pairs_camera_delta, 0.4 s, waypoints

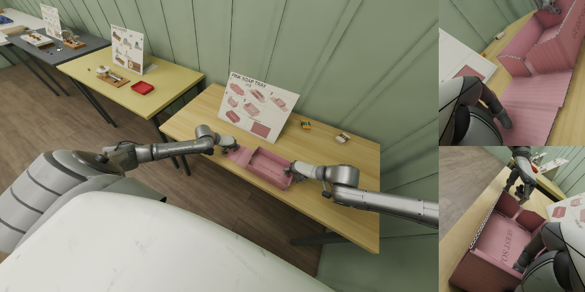R 352 156 738, -10 50 86, -74 -62 28, 2, tips 17 35 122, 20 58 122, 7 50 65, -11 46 61. L 66 36 859, 17 54 83, -96 29 0, 19, tips 16 -26 122, 17 -75 123, 7 -47 80, -11 -43 72. Base. Camera 1523, 0 -59 -81

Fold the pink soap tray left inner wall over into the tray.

R: position x=-2 y=+13 z=+10 rotation rx=-0.2 ry=-0.2 rz=+0.4 grip=-2 thumb thumb_x=+1 thumb_y=+7 thumb_z=-1 index index_x=+0 index_y=-1 index_z=-1 middle middle_x=+0 middle_y=-1 middle_z=+3 ring ring_x=+0 ring_y=+0 ring_z=+0 | L: position x=+8 y=+4 z=-2 rotation rx=-0.1 ry=+0.0 rz=-0.1 grip=-12 thumb thumb_x=+0 thumb_y=-1 thumb_z=+0 index index_x=+0 index_y=+1 index_z=+0 middle middle_x=-1 middle_y=+0 middle_z=-1 ring ring_x=+0 ring_y=+0 ring_z=+0 | base forward=+0 left=+0 turn_left=+0.0
